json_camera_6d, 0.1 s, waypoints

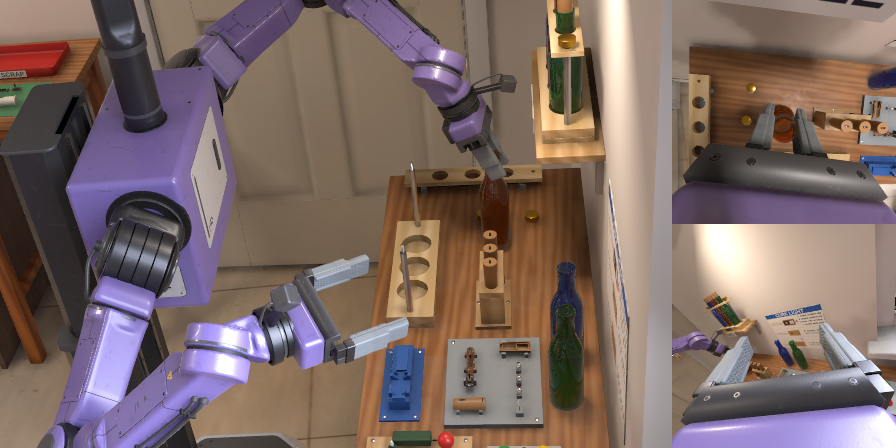R 51 89 1351, 90 -29 32, 43 69 -58, 94. L 279 -101 1926, 52 73 44, -21 61 -76, 28. Base. Camera 1288, -13 -79 -60
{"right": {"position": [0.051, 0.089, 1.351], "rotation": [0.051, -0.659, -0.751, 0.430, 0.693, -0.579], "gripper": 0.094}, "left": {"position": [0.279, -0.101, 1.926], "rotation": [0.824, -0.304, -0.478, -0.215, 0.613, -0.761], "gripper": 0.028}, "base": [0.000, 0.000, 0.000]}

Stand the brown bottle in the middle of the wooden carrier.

{"right": {"position": [0.050, 0.089, 1.352], "rotation": [0.051, -0.659, -0.751, 0.430, 0.693, -0.579], "gripper": 0.094}, "left": {"position": [0.273, -0.121, 1.910], "rotation": [0.824, -0.305, -0.477, -0.214, 0.612, -0.761], "gripper": 0.001}, "base": [0.000, 0.000, 0.000]}
